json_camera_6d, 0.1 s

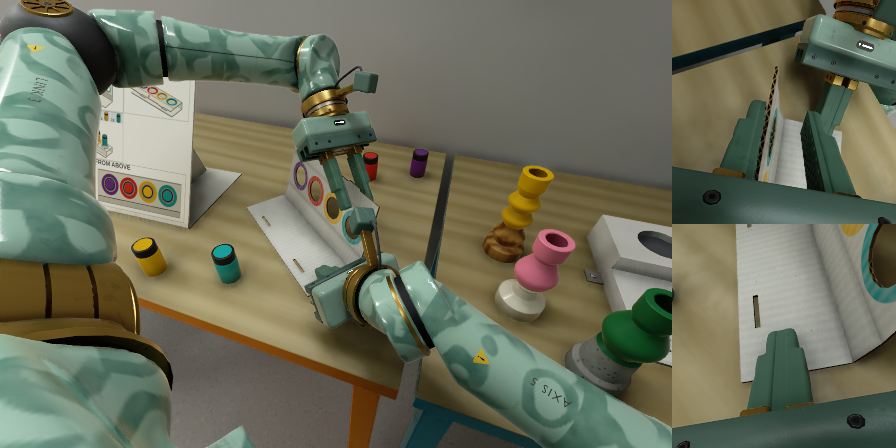R -18 76 485, -44 -2 90, 84 -36 40, 0. L 28 -37 468, 31 95 -3, -84 26 -47, 28. Base. Head 49 41. Camera 394, 0 -75 -66
{"right": {"position": [-0.018, 0.076, 0.485], "rotation": [-0.317, -0.932, -0.177, 0.842, -0.362, 0.399], "gripper": 0.000}, "left": {"position": [0.028, -0.037, 0.468], "rotation": [0.441, -0.175, -0.880, -0.841, 0.260, -0.473], "gripper": 0.028}, "base": [0.000, 0.000, 0.000], "head": [0.850, 0.721]}

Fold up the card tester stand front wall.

{"right": {"position": [-0.016, 0.089, 0.499], "rotation": [-0.330, -0.935, -0.128, 0.846, -0.353, 0.400], "gripper": 0.000}, "left": {"position": [0.020, -0.039, 0.463], "rotation": [0.382, -0.189, -0.905, -0.847, 0.319, -0.425], "gripper": 0.028}, "base": [0.000, 0.000, 0.000], "head": [0.850, 0.721]}
